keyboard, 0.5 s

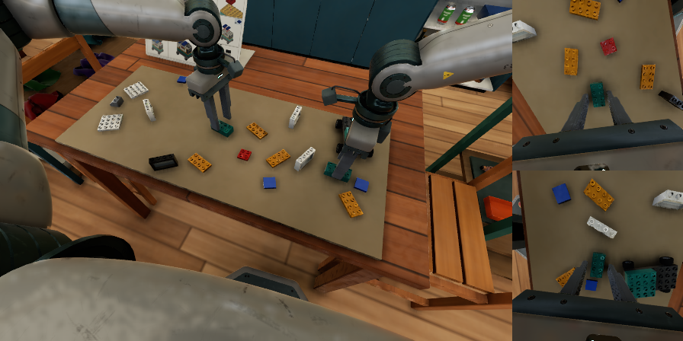R 216 460 315, 0 100 0, 42 0 91, 50. L -102 459 475, 1 100 0, -55 0 -83, 43. Base. Camera 514, 0 84 54, 100 0 0

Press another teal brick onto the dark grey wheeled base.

L> d2
